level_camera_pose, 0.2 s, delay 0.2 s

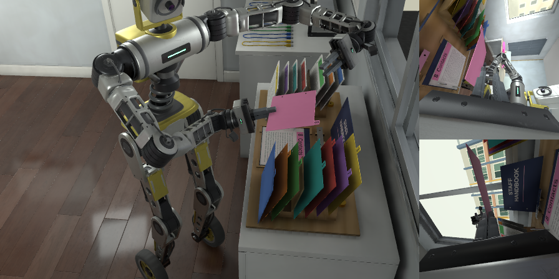R 164 851 1215, 96 -25 -10, 24 97 -9, 0. L 336 742 1280, -73 32 -60, -46 -88 10, 17. Base. Camera 1894, -3 62 78, 100 5 0
R541713554596475490524597491000 L584685570427532440454412510017 B500500500

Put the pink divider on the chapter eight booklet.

R536727555600501495499600493000 L578684582434553447434426510017
